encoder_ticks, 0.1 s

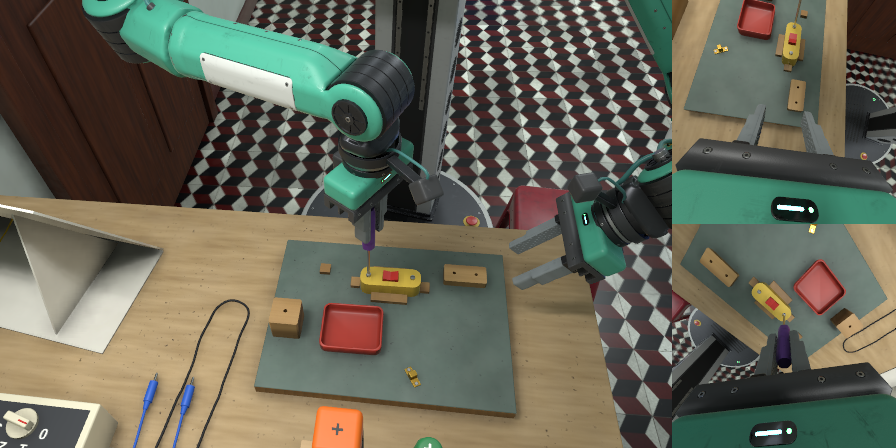R joints 73 5 -83 83 -108 94 9, 562 92 155, 0 0 -100, 92 -38 0, 16. L joints 9 42 -7 106 -100 85 -58, 519 293 102, 14 -65 -75, -98 -21 0, 48. Torso joints 702. Camera 993 222 700, -59 -24 -77, -33 94 -4
2879,2104,1109,2995,822,3113,2152,16,2153,2522,1971,3256,911,3011,1390,48,702

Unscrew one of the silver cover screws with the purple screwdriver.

2900,2105,1081,2993,846,3091,1856,0,2153,2522,1971,3256,911,3011,1390,48,702
